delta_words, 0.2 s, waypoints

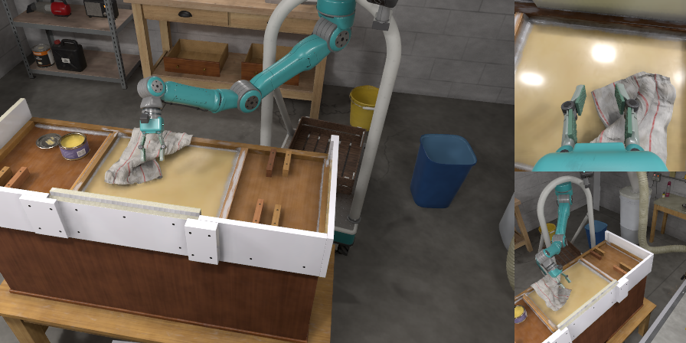R -329 952 1137, 4 75 -66, -100 2 -3, 50. Camera 2016, 2 66 75, 100 -2 0

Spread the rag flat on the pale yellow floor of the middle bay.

R left 43 down 47 near 17 tipnear 6 ccw 3
